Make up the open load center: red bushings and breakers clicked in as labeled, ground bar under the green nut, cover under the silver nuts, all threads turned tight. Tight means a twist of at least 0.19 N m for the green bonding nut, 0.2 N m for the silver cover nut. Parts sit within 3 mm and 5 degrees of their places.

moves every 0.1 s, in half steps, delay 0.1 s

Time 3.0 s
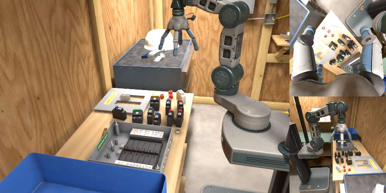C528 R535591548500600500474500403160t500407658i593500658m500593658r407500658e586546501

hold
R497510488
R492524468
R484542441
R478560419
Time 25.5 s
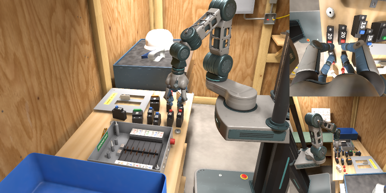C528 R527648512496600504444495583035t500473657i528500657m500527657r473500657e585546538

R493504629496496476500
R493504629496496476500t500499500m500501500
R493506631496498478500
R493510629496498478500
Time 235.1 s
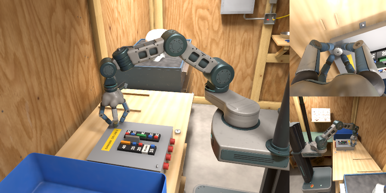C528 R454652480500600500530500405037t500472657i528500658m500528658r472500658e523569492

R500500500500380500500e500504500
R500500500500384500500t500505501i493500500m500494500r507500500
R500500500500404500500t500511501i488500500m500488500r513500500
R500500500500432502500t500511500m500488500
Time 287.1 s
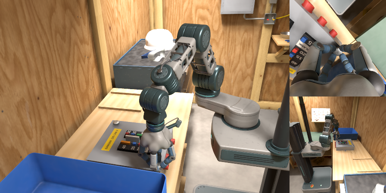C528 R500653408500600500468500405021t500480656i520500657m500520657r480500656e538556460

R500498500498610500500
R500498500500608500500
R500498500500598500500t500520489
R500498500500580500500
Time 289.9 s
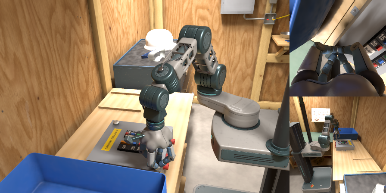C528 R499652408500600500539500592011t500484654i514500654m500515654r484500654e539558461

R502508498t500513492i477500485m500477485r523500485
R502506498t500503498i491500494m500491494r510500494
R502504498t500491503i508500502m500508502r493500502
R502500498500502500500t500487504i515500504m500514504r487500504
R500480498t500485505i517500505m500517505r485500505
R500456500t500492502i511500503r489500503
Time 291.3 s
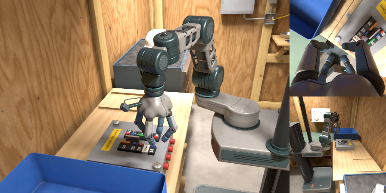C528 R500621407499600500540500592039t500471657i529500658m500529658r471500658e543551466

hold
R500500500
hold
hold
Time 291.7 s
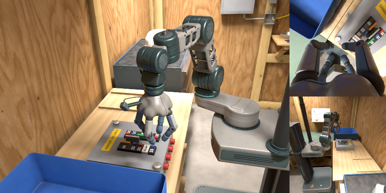C528 R500621408500600500540500592039t500471657i529500658m500529658r471500658e543551466

hold
hold
hold
hold
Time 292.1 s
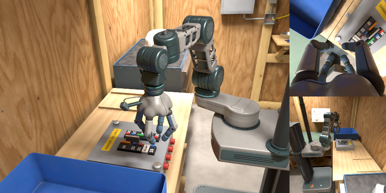C528 R500621408500600500540500592039t500471657i529500658m500529658r471500658e543551466

done
